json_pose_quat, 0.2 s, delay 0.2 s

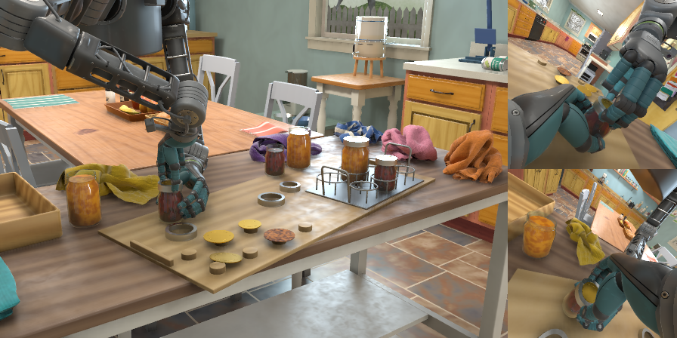R 283 -354 100, -1 0 -100, -62 79 0, 52, tips 16 14 124, 24 81 126, 6 81 125, -10 42 57. L 284 -351 49, -33 -87 -37, -93 36 -2, 51, tips 15 -12 124, 21 -79 125, 4 -79 125, -13 -77 122. Base. Camera 748 -1437 496, -23 93 -30, 97 25 1
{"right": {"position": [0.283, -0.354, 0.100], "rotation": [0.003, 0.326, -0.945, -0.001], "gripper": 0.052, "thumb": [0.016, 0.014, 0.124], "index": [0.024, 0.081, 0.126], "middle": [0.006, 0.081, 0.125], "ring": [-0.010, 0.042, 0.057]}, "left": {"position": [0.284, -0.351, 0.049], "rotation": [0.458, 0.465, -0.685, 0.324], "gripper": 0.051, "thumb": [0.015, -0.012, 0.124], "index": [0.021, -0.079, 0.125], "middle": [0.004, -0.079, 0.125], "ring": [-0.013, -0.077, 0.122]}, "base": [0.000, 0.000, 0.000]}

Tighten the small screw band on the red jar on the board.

{"right": {"position": [0.284, -0.353, 0.099], "rotation": [0.001, -0.080, -0.997, 0.000], "gripper": 0.035, "thumb": [0.019, 0.049, 0.116], "index": [0.022, 0.063, 0.123], "middle": [0.006, 0.065, 0.121], "ring": [-0.010, 0.042, 0.058]}, "left": {"position": [0.284, -0.351, 0.048], "rotation": [0.458, 0.466, -0.684, 0.325], "gripper": 0.037, "thumb": [0.016, -0.047, 0.116], "index": [0.020, -0.062, 0.122], "middle": [0.004, -0.067, 0.123], "ring": [-0.013, -0.073, 0.121]}}
